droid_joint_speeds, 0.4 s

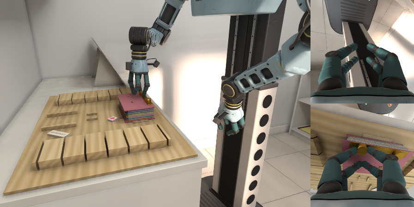R joints 5 37 -42 119 -152 93 139, 339 -162 879, 7 1 -100, -1 100 0, 18, tips 18 -17 131, 19 17 131, -19 5 127, -19 -6 127. L joints 32 45 -114 110 -140 38 3, 74 86 760, -31 -35 -88, 22 -93 29, 19, tips 19 18 131, 19 -18 131, -19 -18 131, -19 18 131. Torso joints 831. Base. Camera 666 633 1140, -43 -84 -34, -89 46 -2

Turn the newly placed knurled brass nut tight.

[-0.02, 0.00, 0.01, 0.02, -0.02, 0.00, 0.06, 0.97, 0.000, 0.000, 0.000, 0.000, 0.000, 0.000, 0.000, 0.000, 0.000, 0.000, 0.000, 0.000, 0.00, 0.00, 0.00, 0.00, 0.00, 0.00, 0.00, 0.82, 0.000, 0.000, 0.000, 0.000, 0.000, 0.000, 0.000, 0.000, 0.000, 0.000, 0.000, 0.000, 0.000, 0.000, 0.000, 0.000]
